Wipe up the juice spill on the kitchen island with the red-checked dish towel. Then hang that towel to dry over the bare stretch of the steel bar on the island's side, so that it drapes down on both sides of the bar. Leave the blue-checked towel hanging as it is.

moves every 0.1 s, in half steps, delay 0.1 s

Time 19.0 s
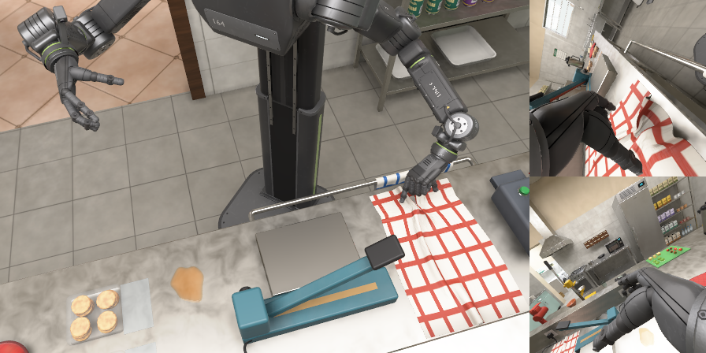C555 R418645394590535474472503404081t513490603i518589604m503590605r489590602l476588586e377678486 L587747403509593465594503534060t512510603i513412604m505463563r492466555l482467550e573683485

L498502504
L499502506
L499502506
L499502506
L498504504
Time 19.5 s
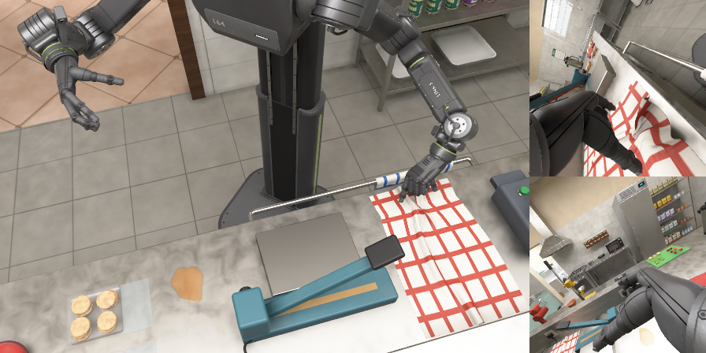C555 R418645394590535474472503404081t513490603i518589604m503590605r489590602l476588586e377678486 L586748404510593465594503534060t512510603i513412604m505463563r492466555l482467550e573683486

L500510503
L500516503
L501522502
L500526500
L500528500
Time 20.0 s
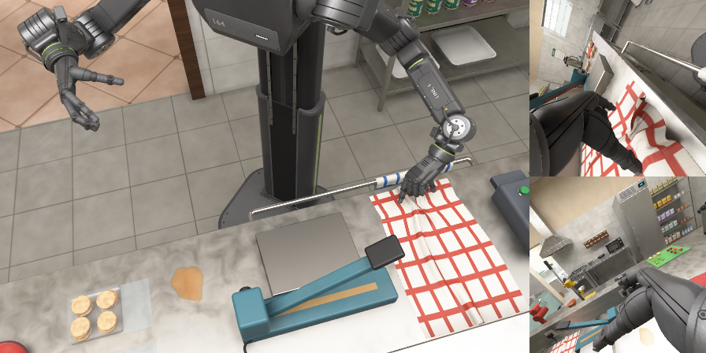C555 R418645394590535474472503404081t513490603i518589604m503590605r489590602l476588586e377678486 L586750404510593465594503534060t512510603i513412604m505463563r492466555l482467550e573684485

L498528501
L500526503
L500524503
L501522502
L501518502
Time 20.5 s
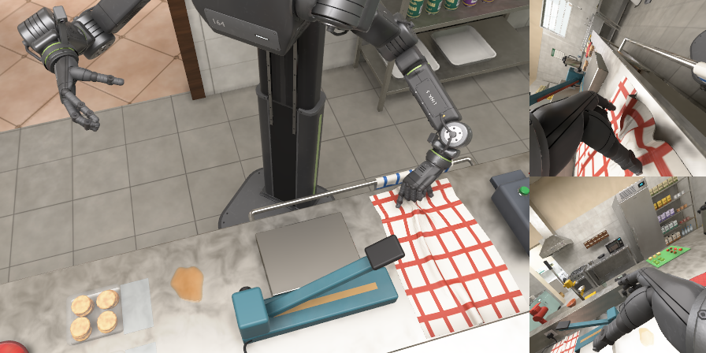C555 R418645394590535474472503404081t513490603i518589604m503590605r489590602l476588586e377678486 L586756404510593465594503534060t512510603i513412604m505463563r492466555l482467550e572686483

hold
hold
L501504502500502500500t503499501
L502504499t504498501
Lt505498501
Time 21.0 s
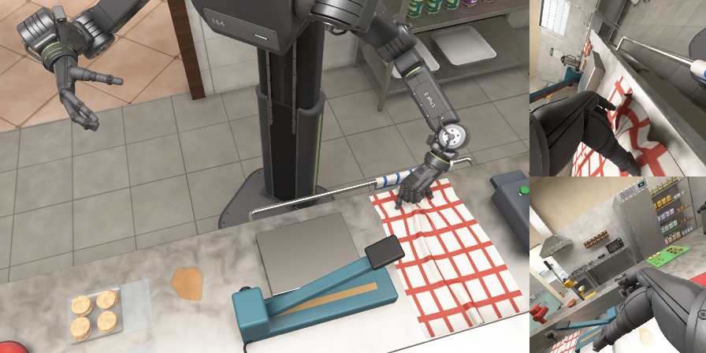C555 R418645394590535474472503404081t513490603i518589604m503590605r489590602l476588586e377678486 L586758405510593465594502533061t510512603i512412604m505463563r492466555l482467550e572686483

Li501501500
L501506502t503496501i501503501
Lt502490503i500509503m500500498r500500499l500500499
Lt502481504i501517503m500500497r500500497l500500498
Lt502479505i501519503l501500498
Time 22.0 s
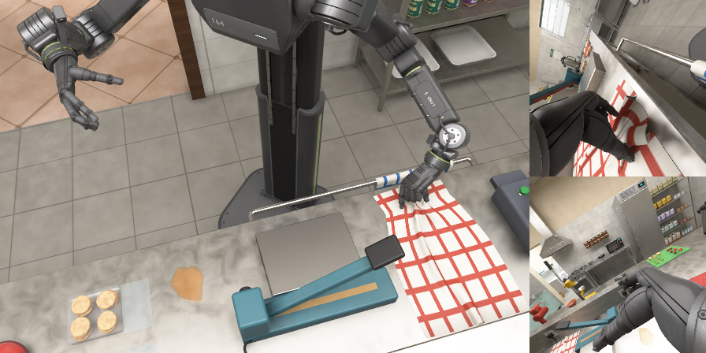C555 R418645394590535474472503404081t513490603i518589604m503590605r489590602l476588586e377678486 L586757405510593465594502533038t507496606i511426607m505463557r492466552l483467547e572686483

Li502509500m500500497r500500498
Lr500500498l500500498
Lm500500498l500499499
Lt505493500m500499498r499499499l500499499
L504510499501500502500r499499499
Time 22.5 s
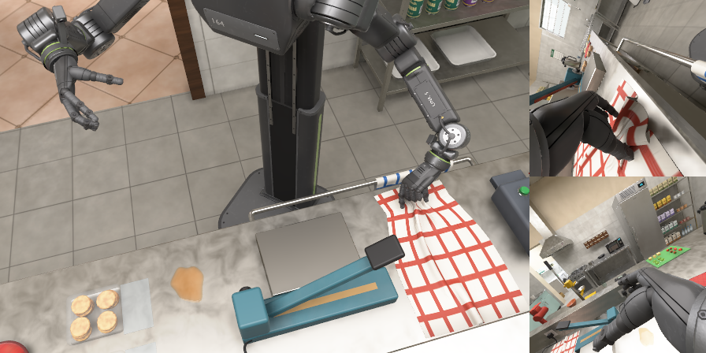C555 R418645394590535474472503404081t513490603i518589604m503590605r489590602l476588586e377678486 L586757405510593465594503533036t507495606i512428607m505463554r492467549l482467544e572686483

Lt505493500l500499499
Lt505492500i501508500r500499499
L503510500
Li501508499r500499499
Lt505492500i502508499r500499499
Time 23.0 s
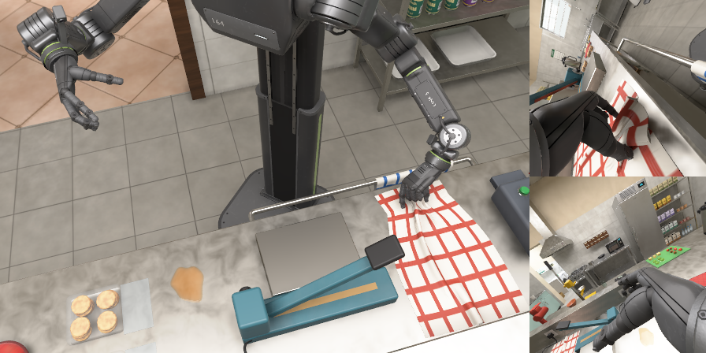C555 R418645395590535474472503404081t513490603i518589604m503590605r489590602l476588586e377678486 L586757405510593465594503533035t507493605i511429607m505462553r492465548l482465543e572686482

hold
L502510499500500503500t505487499i502511499r500499500
Lt506486498i502512498
hold
Lt506483497i502515497
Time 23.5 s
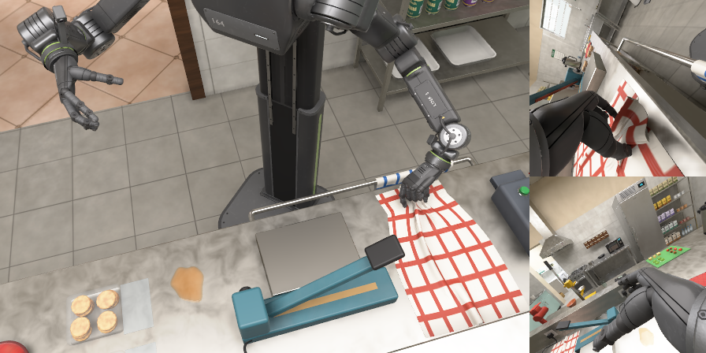C555 R418645394590535474472503404081t513490603i518589604m503590605r489590602l476588586e377678486 L586757404509593464594503533027t507488605i512436605m505462553r492464547l482465543e572686482

Lt506485498i502513498
hold
Lt505489498i502510498
Lt504492498i502509498
Lt503493499i501509498
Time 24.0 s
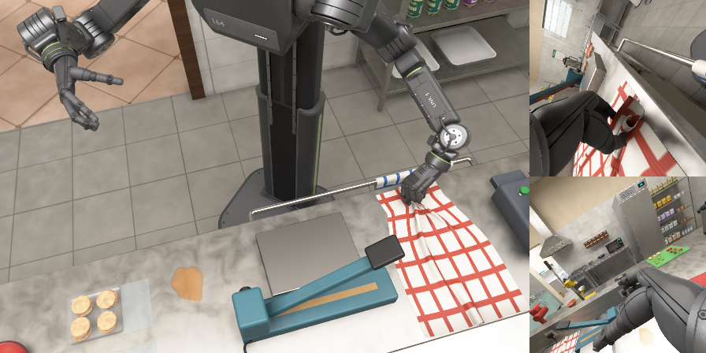C555 R418645394590535474472503404081t513490603i518589604m503590605r489590602l476588586e377678486 L586758404509593464594504533005t510473602i513448603m505462552r492464547l482465543e572687482

Lt502495499i501508498
Lt501496499i501508498
Lt501495499i501508498
hold
Li501508498
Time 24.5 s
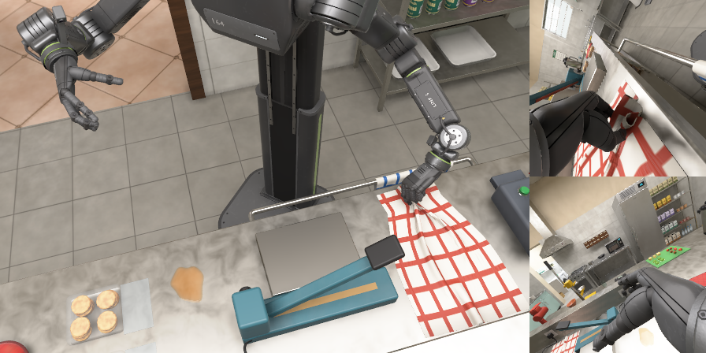C555 R418645394590535474472503404081t513490603i518589604m503590605r489590602l476588586e377678486 L586758404508593464594504533000t512467601i514452603m505462552r492464547l482465543e572687482

Lt502494499i502509498
hold
Li502510497
L504506502t502493498
L505502503i501511496
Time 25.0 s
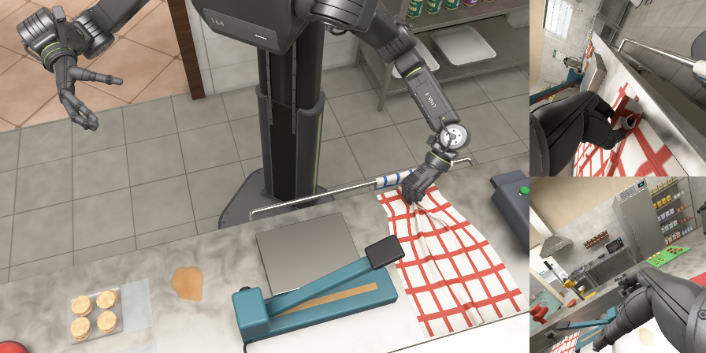C555 R418645394590535474472503404081t513490603i518589604m503590605r489590602l476588586e377678486 L586757404508593464594504533000t512467602i514453604m505462552r492464547l482465543e572687482

L504496502
L504490502t502492497
L503484500t502493498
L501476502t501497499i501505498l500499500
L500468503t501500500i501503499m500500501
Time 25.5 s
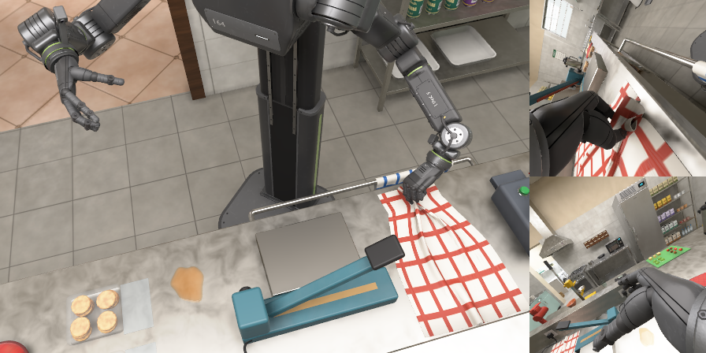C555 R418645394590535474472503404081t513490603i518589604m503590605r489590602l476588586e377678486 L586756404508593465594504533000t512467602i514454604m505462552r492464547l482465543e572686483

L497454500498498501500t501499500r500500501l500500501
L497438492497494502500m500500502e501484520
L493418485497486505500e499482524
L490394477495480507500e500478526
L486376473495476509500t500496499i500505499e502472529
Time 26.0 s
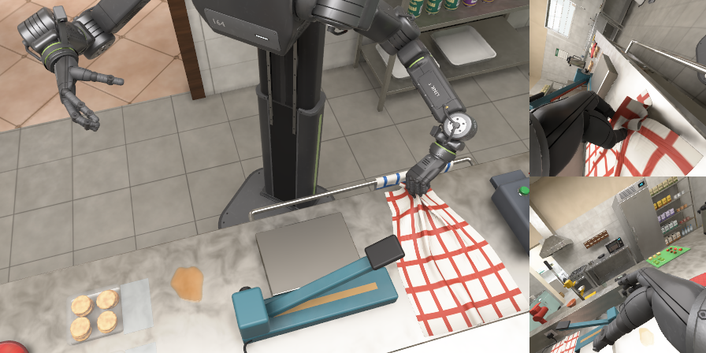C555 R418645394590535474472503404081t513490603i518589604m503590605r489590602l476588586e377677486 L586746403509593464593505536000t513468603i514454604m505462554r492464548l482465544e573682487

L485364468493474511500t501495498i501506498m500500499r500500499
L484360467491474512500t501493498i501508498l500500499
L484360467491474512500t501491497i501509496
L484360467491474512500t501489496i501511495m500500499e502494503
L484362467491474512500e502504493
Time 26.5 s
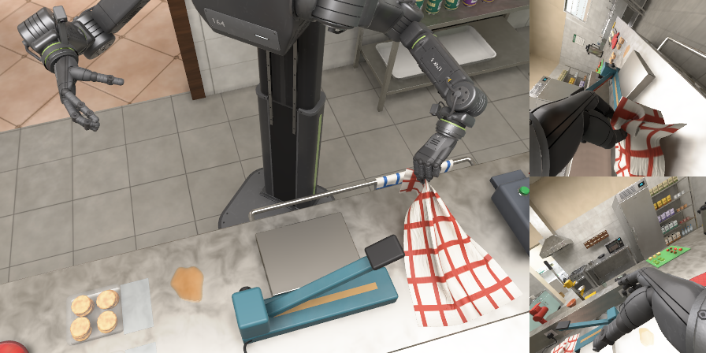C555 R418645394590535474472503404081t513490603i518589604m503590605r489590602l476588586e377677486 L583718396509592462584513552000t513468603i514455604m505462553r492464547l482465543e575676492

L486364466490474510500e509504488
L485372468490476510500e513510477
L488384472492478509500e516512472
L491406479493482508500e516510472
L493432485495486507500
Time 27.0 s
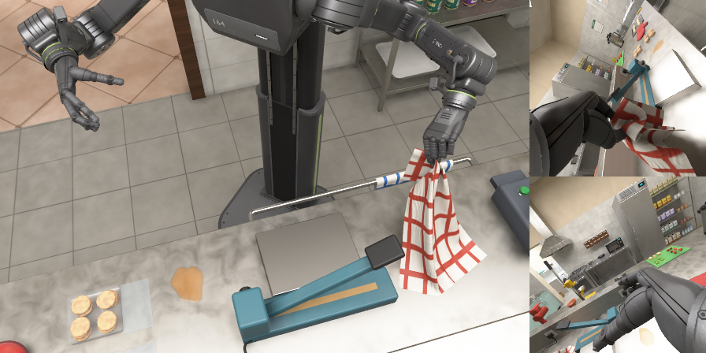C555 R418645394590535474472503404081t513490603i518589604m503590605r489590602l476588586e377678486 L579690389510591459573522565000t512468603i514455604m505462553r492464547l482465543e577677489

L497460492
hold
L500494500
hold
hold
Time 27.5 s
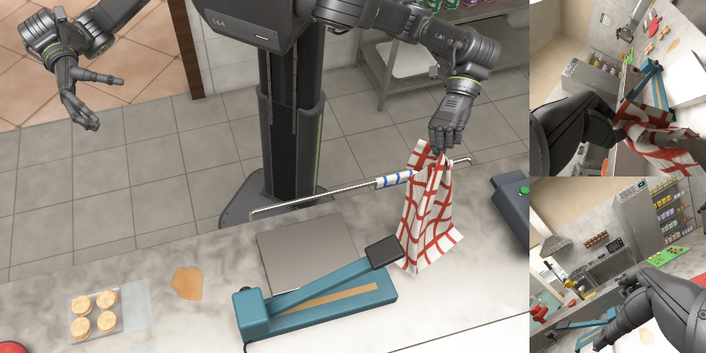C555 R418645394590535474472503404081t513490603i518589604m503590605r489590602l476588586e377678486 L579682387510590458568525569000t512468603i514455604m505462553r492464547l482465543e579676486

hold
hold
hold
hold
hold
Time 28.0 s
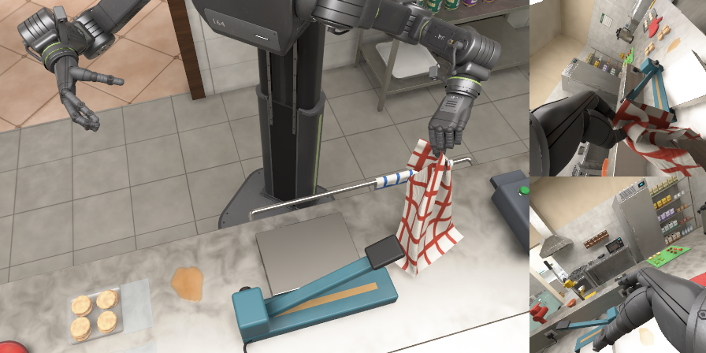C555 R418645394590535474472503404081t513490603i518589604m503590605r489590602l476588586e377678486 L579682387510590458568525569000t512468603i514455604m505462553r492464547l482465543e579677486

hold
hold
hold
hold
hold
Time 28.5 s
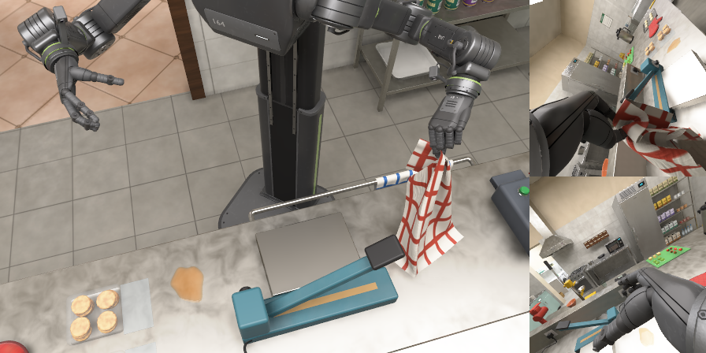C555 R418645394590535474472503404081t513490603i518589604m503590605r489590602l476588586e377678486 L579682387510590458568525569000t512468603i514455604m505462553r492464547l482465543e579677486

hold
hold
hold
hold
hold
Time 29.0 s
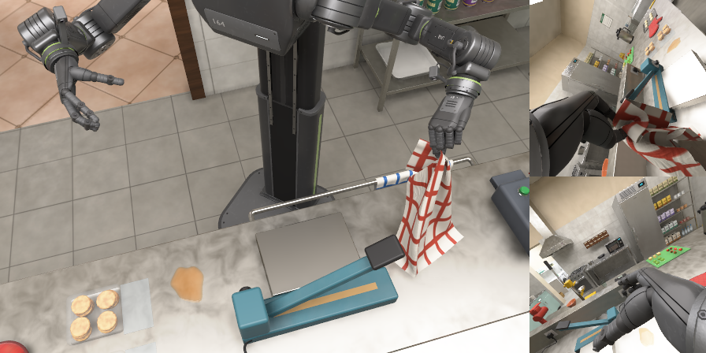C555 R418645394590535474472503404081t513490603i518589604m503590605r489590602l476588586e377678486 L579682387510590458568525569000t512468603i514455604m505462553r492464547l482465543e579677486

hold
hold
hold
L490496500498502501500i502510496
L478494497498506504500t502490497
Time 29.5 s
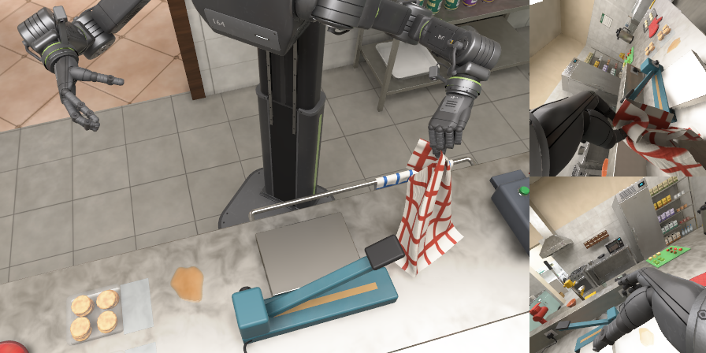C555 R418645394590535474472503404081t513490603i518589604m503590605r489590602l476588586e377678486 L579682387510590458568525569000t512468603i514455604m505462553r492464547l482465543e579677486

L460488491497510510500t502491497i502509497
L446484487496514514500i501508497
L430480482494518518500t501492497
L415476480493522521500
L396472475493526526500
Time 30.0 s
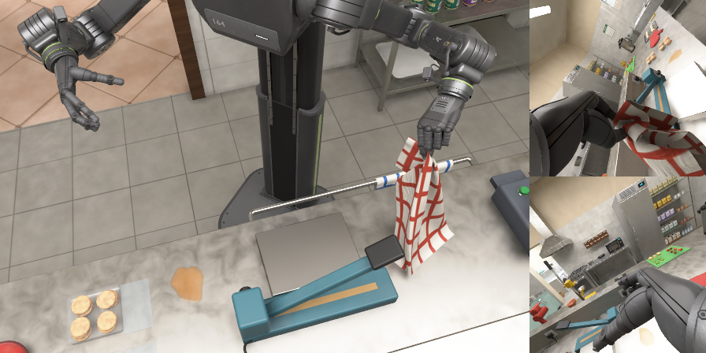C555 R418645394590535474472503404081t513490603i518589604m503590605r489590602l476588586e377678486 L570679385501589455571531563000t512468603i514455604m505462553r492464547l482465543e580678483

L384468472492530529500
L374468470491532530500
L371468469491532530500t501492498
L370470468491532527500
L370472468491532525500
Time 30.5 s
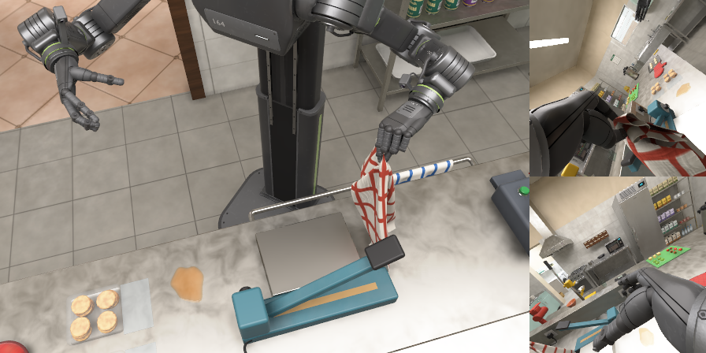C555 R418645394590535474472503404081t513490603i518589604m503590605r489590602l476588586e377678486 L545673378474584453575548546000t512468603i514455604m505462553r492464547l482465543e583683472

L369474466492530522500
L367478467492528519500
L366482466493524513500
L364486467495522509500
L364490467494520505500
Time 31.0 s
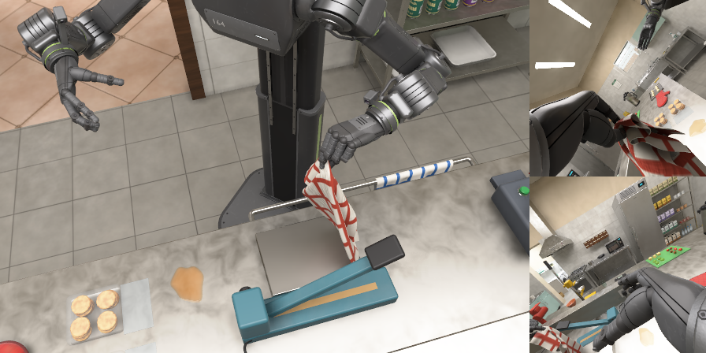C555 R418645394590535474472503404081t513490603i518589604m503590605r489590602l476588586e377678486 L516668371453577457574561527000t512467604i514455604m505462553r492464547l482465543e585686450

L364496467494518502500
L363500465495516497500
L363502465495514494500
L363504465495512491500e411512369
L363506465497512490500e379530386
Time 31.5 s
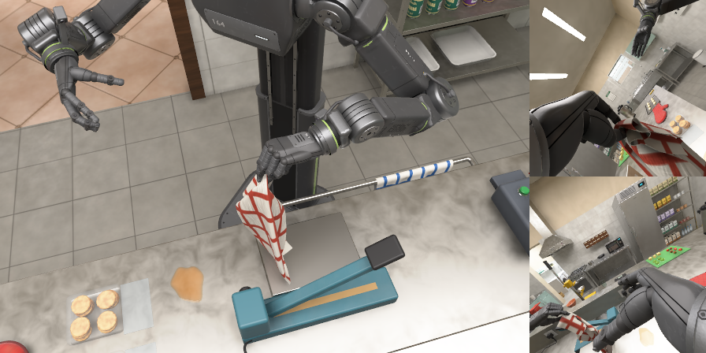C555 R418645394590535474472503404081t513490603i518589604m503590605r489590602l476588586e377678486 L487668363447576462577562515000t512467604i514455604m505462553r492464547l482465543e581684421

L362508467496512488500e349544405
L360512468497510487500e340538423
L364520470497508487500e349526438
L370530471497506487500
L382544473499504488500
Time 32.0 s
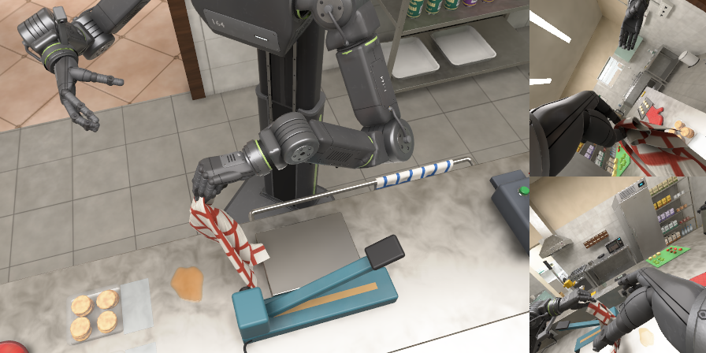C555 R418645394590535474472503404081t513490603i518589604m503590605r489590602l476588586e377678486 L458671356451579464583555508000t512467604i514455604m505462553r492464547l482465543e553691401

L395558476501500492500
L411576481502496493500
L425592486503492495500
L443610489505488496500
L457624494507484499500e447542562
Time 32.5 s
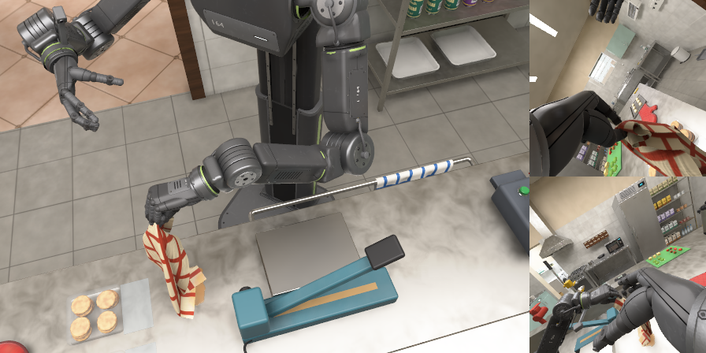C555 R418645394590535474472503404081t513490603i518589604m503590605r489590602l476588586e377678486 L437684350456583465587549509000t512467604i514455604m505462553r492464547l482465543e533693399

L472634497508480501500
L483640501510478503500
L488644501508476501500
L492646503510476503500e473526557
L492644503510478503500
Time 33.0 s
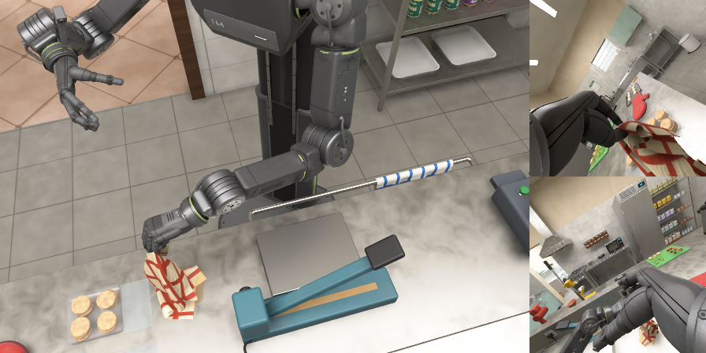C555 R418645394590535474472503404081t513490603i518589604m503590605r489590602l476588586e377678486 L430711349461585465584549523000t512467604i514455604m505462553r492464547l482465543e525702412

L494642502510478503500
L494632502508480501500
L495620504508480501500e449506535
L495600504507484499500e450502527
L497584505506486501500e454498519
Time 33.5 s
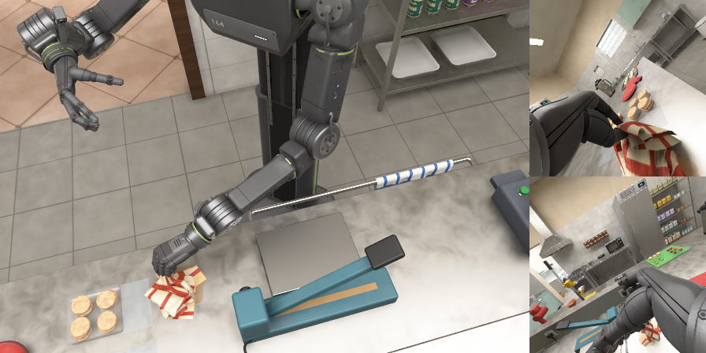C555 R418645394590535474472503404081t513490603i518589604m503590605r489590602l476588586e377677486 L428740349464587465579548539000t512467604i514455604m505462553r492464547l482465543e518705421

L498562504504490499500
L501546502503492500500
L501526502t501494498i501507498
L503512500t501497499i501504499m500500501
Lt501498499i500503499m500500502r500500501l501500501
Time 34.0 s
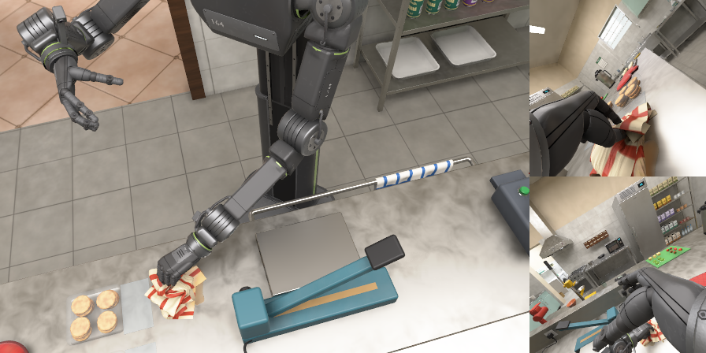C555 R418645394590535474472503404081t513490603i518589604m503590605r489590602l476588586e377677486 L427754349467588466575547546000t512467604i514455605m505462553r492464547l482465543e512704423

Lm500500503r500501502l501501502
Lt501496499i500504499
Lt501495499i501505499
Lt501494498i501506498m500500499
L499500506t501492498i501507497r499499499l500499499
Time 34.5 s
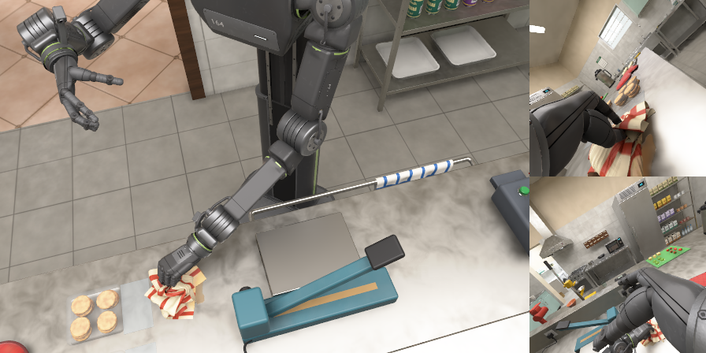C555 R418645394590535474472503404081t513490603i518589604m503590605r489590602l476588586e377678486 L427754349467588466575547547000t512468604i514455605m505462556r492465549l482466545e511704423

L486506524t501491497i501508497m500500498e487502513
L479510547i502509497r500499498e488506530
L493512575t502491497l500499499e507516553
L523508584m500500499e535524570
L565504566l500500499e563526567
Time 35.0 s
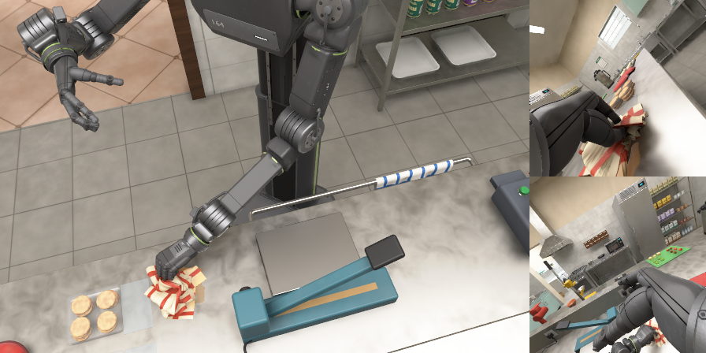C555 R418645394590535474472503404081t513490603i518589604m503590605r489590602l476588586e377678486 L425755355467588466575547547000t512467604i515455605m506462554r492464548l482465544e510705428

L596502531e577520546
L606502482e578510505
L594502441e571500457
L565500408e549486413
L530500390e522472383
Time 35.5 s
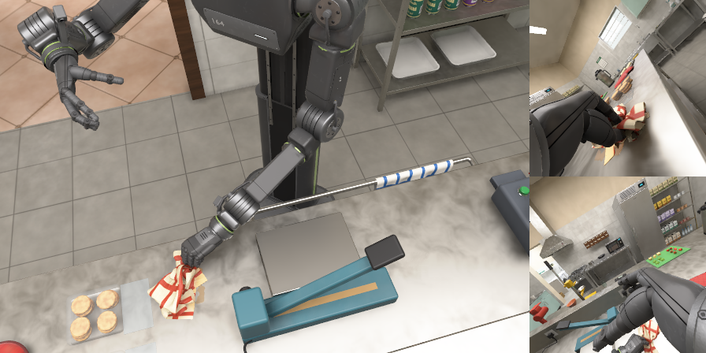C555 R418645395590535474472503404081t513490603i518589604m503590605r489590602l476588586e377678486 L441756360467588466575547547000t512467604i515455605m506462553r492464547l482465543e525709435

L489500389e482458374
L452500403t501492498i500508497e447448379
L419498436t501495499i500505498l500500501
L401498474t501496499i500504498m500500502r500500501
L398498522r500501502l501501502
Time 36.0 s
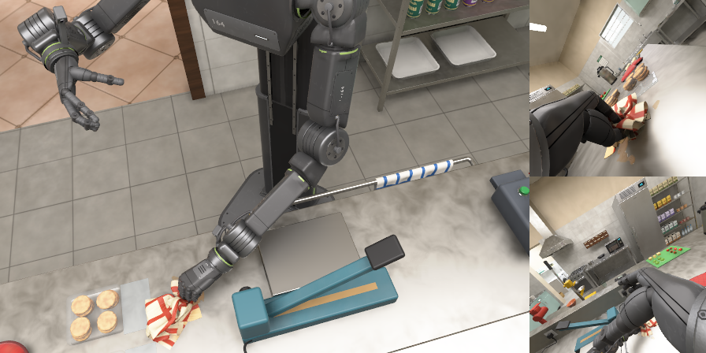C555 R418645394590535474472503404081t513490603i518589604m503590605r489590602l476588586e377678486 L438756339467588466575547547000t512467604i514455605m506462553r492464547l482465543e521701411

L410498564m500501503e415504554
L440498598t501495498i500506498e450528595
L477498613i501507498m500500501e490540610
L523498609500498500500t501494498i501508497m500500499e534546611
L559500594t502492498i502509497m500499498r499499499l500499499e565544599
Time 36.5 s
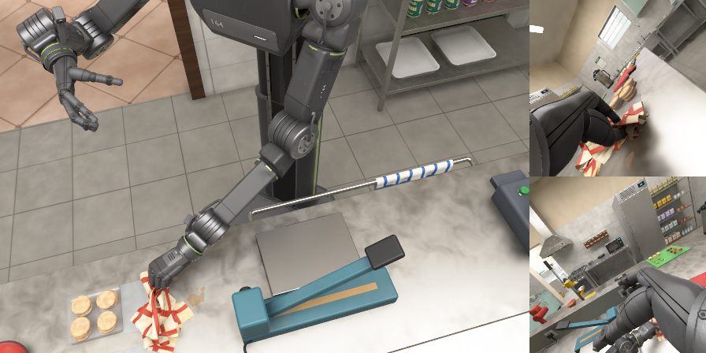C555 R418645394590535474472503404081t513490603i518589604m503590605r489590602l476588586e377677486 L421756351467588466575546546000t512467604i514454605m506463556r492465549l482466545e506702422

L591500560t502491497i502510496e585534573
L608500524m500499498r500499498e592522542
L609500477i501511496l500500499e591510492
L594500438
L564500406m500500499
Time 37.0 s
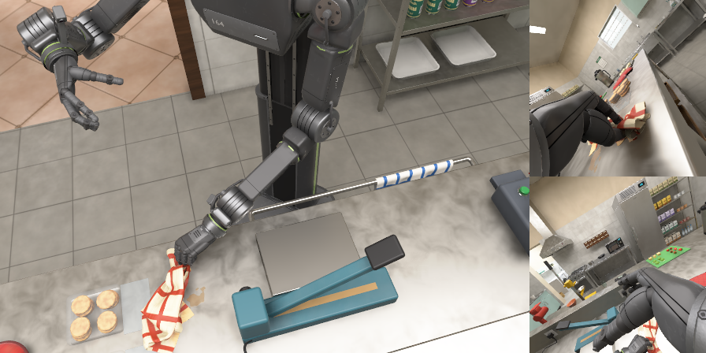C555 R418645394590535474472503404081t513490603i518589604m503590605r489590602l476588586e377677486 L437756362467588466575546547000t512467604i515455605m506462553r492464548l482465544e522709436

L528500391
L486500392
L448498406500500500500t501494498i501507497
L417498440i501506498m500500501
L400498480t502496499i501505499m500501502r500500501l500500501
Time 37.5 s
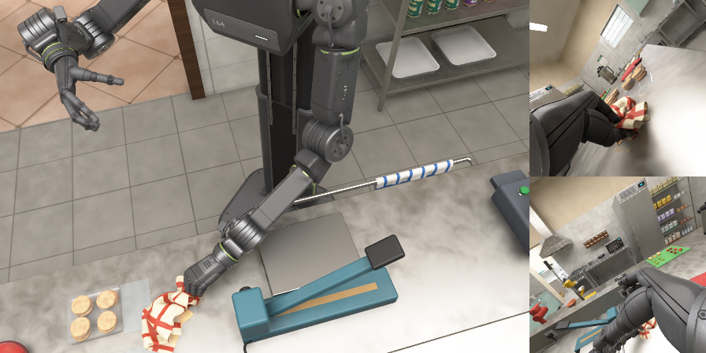C555 R418645394590535474472503404081t513490603i518589604m503590605r489590602l476588586e377678486 L441756342467588466575547547000t512467604i514455605m506462553r492464547l482465543e525703415

L398498529i501504499m500501503r500501502
L410498566l501501502e420504553
L440500591t502495499i501506498e452524584
L470498595t502494498i501507497e482530590
L495498583t502493498i501508497m500500499l500499500e502530580
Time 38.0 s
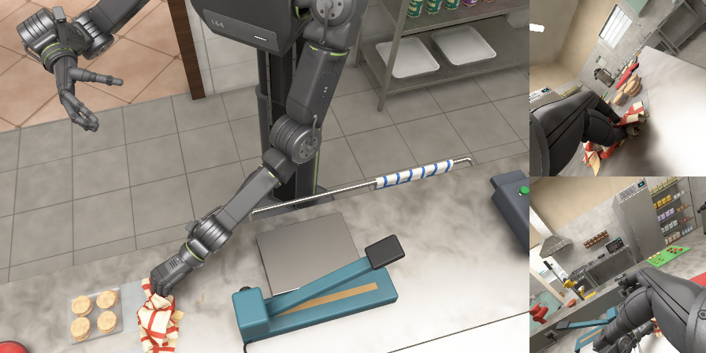C555 R418645394590535474472503404081t513490603i518589604m503590605r489590602l476588586e377678486 L422756346467588466575546547000t512467604i514455606m506463556r492465549l482466545e507700416

L506500562t501492497i501509496r499499499l500499499e510522561
L509500537t502491497i502511496m500500498e509512534
Lt502490497i502511496m500499498r500499498l500500498e504506515
Lt502494498i501508497l500500499
Lt501496499i500505498m500500501r500501500
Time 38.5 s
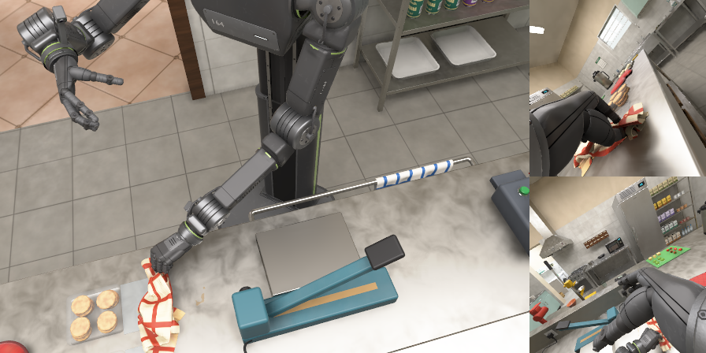C555 R418645394590535474472503404081t513490603i518589604m503590605r489590602l476588586e377677486 L421756358467588466575547547000t512467604i515455606m506463554r491464548l482465544e508705429

Lm500501502r500501502l500500501
Lm500501503l500501502
L506494501500502500500
L510486503499506498500r500500501
L518472506496512498500l501500501
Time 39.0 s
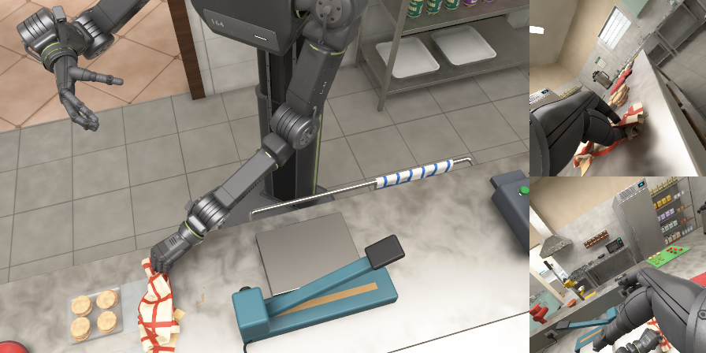C555 R418645394590535474472503404081t513490603i518589604m503590605r489590602l476588586e377678486 L421756359467588466575546547000t512467604i514454605m506463556r492465550l482466545e508705429

L525460509495516497500
L533448512493522495500
L538436516492528493500t501495499i501507498
L545424518491536492500t501494498l500500499
L550412522490542490500t502493498i502509497m500500499r500500499
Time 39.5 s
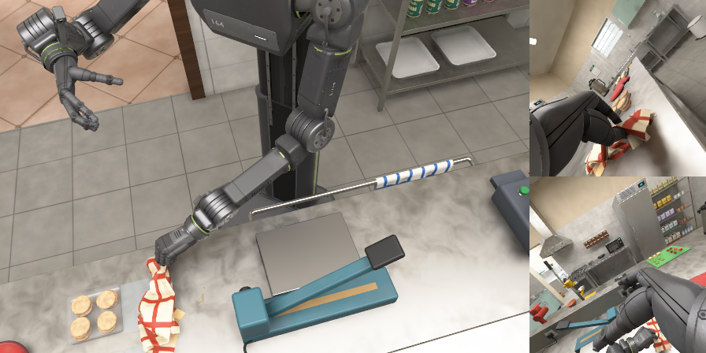C555 R418645394590535474472503404081t513490603i518589604m503590605r489590602l476588586e377678486 L426748360466588467582545536000t512467604i514454605m506463556r492465550l482466546e518707427

L557404524489546489500t502492497i502510496m500500498r500499498l500499498
L560400527487548490500t502490497i502511496
L560398527487548490500i501511496m500500498r500499498
L561396528490548490500m500499498l500499499
L564396529490548490500
